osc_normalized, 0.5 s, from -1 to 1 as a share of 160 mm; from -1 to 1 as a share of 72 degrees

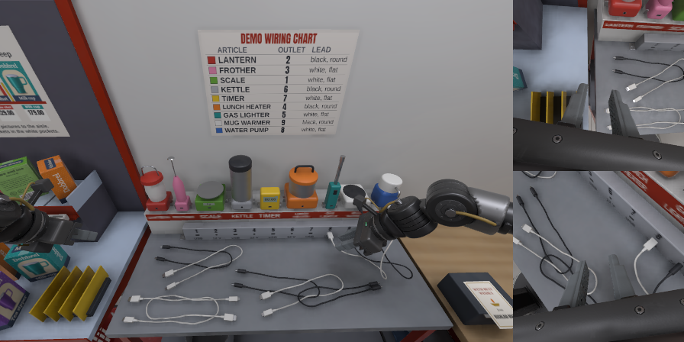R 522 -278 144, 30 48 -83, 85 -53 0, 28. L 504 406 247, 50 -13 -86, -24 -97 0, 30. Base. Head -3 36. Camera 137 -5 694, 81 -4 -59, -5 -100 0

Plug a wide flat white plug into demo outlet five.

[-0.255, 0.743, -0.220, 0.008, -0.002, 0.434, 0.50, 0.000, 0.000, 0.000, 0.000, 0.000, 0.000, 0.46, 0.000, 0.000, 0.000, 0.000, 0.000]
